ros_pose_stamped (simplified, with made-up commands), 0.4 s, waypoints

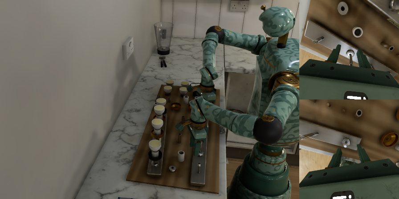R 375 95 1011, 4 3 -100, 50 -86 -1, 48. L 399 362 988, 4 2 -100, 35 -94 0, 51. Base. Camera 373 1375 1821, 18 -84 -51, -98 -20 -1
right_pose: {position: {x: 0.3748, y: 0.0949, z: 1.0113}, orientation: {x: -0.965, y: -0.261, z: -0.022, w: 0.010}}
right_gripper: {position: 0.0476}
left_pose: {position: {x: 0.3992, y: 0.3624, z: 0.9881}, orientation: {x: -0.984, y: -0.175, z: -0.023, w: 0.004}}
left_gripper: {position: 0.0507}
base: {forward: 0.0000, left: 0.0000, turn_left: 0.000}

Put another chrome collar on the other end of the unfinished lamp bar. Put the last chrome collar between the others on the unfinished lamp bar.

right_pose: {position: {x: 0.3646, y: 0.0073, z: 1.0351}, orientation: {x: -0.921, y: -0.384, z: -0.058, w: 0.022}}
right_gripper: {position: 0.0506}
left_pose: {position: {x: 0.4625, y: 0.4212, z: 0.9876}, orientation: {x: -0.990, y: -0.127, z: -0.064, w: 0.010}}
base: {forward: 0.0001, left: 0.0000, turn_left: 0.000}
